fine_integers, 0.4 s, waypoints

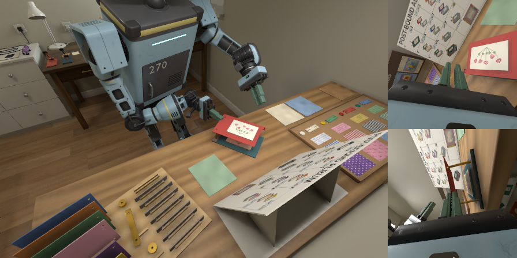R 403 49 64, 100 -6 0, 0 0 -100, 1. L 531 126 183, 76 -36 -54, -62 -13 -78, 10. Base. Camera 803 -449 600, -55 47 -69, 67 74 -3
40296,4900,6405,-11800,12567,-12516,121,53118,12642,18339,-17187,18074,-12738,1048,0,0,0

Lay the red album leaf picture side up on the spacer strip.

40285,4899,5503,-11788,12555,-12529,0,53109,12650,18336,-17192,18076,-12736,1048,5,-2,0
